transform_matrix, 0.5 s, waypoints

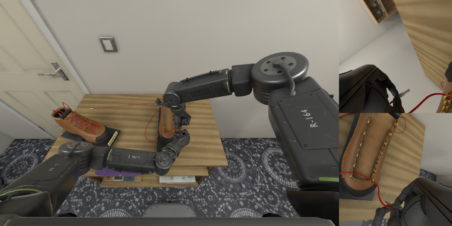R 457 -45 203, -57 9 -82, 65 -56 -51, 0, tips 15 34 90, 16 42 91, 6 38 54, -8 35 48, -18 34 44. L 465 -55 179, 98 8 -17, -7 100 7, 0, tips 15 -31 90, 16 -45 92, 5 -37 56, -8 -33 50, -18 -33 46. Base. Head 0 50. Camera 131 0 715, 64 0 -77, 0 -100 0
right matrix: 0.501 0.654 -0.566 0.457 0.825 -0.559 0.085 -0.045 -0.260 -0.510 -0.820 0.203; gripper: 0.000; thumb: 0.015 0.034 0.090; index: 0.016 0.042 0.091; middle: 0.006 0.038 0.054; ring: -0.008 0.035 0.048; little: -0.018 0.034 0.044
left matrix: -0.173 -0.070 0.982 0.465 0.055 0.995 0.081 -0.055 -0.983 0.068 -0.168 0.179; gripper: 0.000; thumb: 0.015 -0.031 0.090; index: 0.016 -0.045 0.092; middle: 0.005 -0.037 0.056; ring: -0.008 -0.033 0.050; little: -0.018 -0.033 0.046
base: 0.000 0.000 0.000
head: 0.001 0.874

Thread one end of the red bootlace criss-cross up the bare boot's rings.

right gripper: 0.007; thumb: 0.014 0.026 0.091; index: 0.014 0.054 0.092; middle: 0.006 0.036 0.061; ring: -0.008 0.034 0.055; little: -0.017 0.033 0.050
left thumb: 0.015 -0.035 0.089; index: 0.017 -0.042 0.090; middle: 0.005 -0.037 0.055; ring: -0.008 -0.034 0.049; little: -0.018 -0.034 0.044
head: -0.001 0.873
